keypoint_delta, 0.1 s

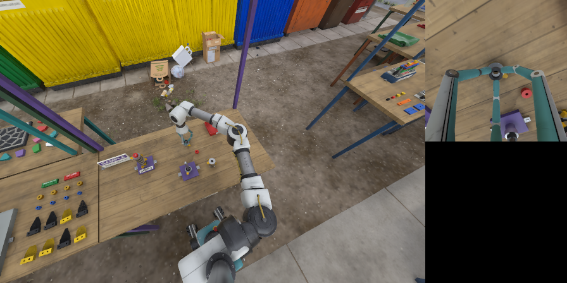R -201 913 551, 0 100 0, 83 0 -55, 25, tips 0 -18 199, 16 9 199, -17 10 199. Camera 952, 0 86 51, 100 0 0

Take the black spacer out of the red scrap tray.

R500512500513499494488499510t500512496i485490494m515490494
